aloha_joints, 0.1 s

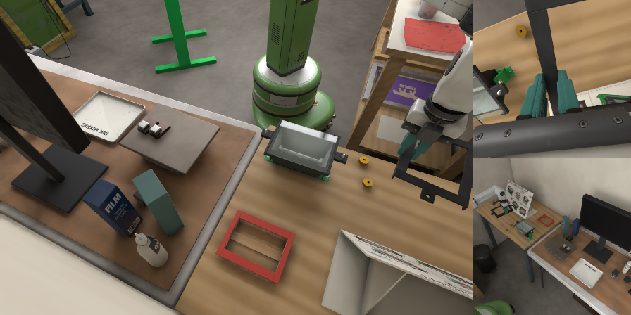R joints 14 93 81 54 -87 -99 0, 782 -435 181, 0 0 -100, 92 38 0, 20. Torso joints 314. Base. Camera 872 -969 692, -49 31 -81, 56 83 -3
[0.242, 1.615, 1.413, 0.934, -1.511, -1.724, 0.001, 0.21, 0.314, 0.000, 0.000, 0.000]

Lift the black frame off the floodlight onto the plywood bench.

[0.229, 1.573, 1.418, 0.889, -1.468, -1.685, -0.075, 0.00, 0.317, 0.000, 0.000, 0.000]
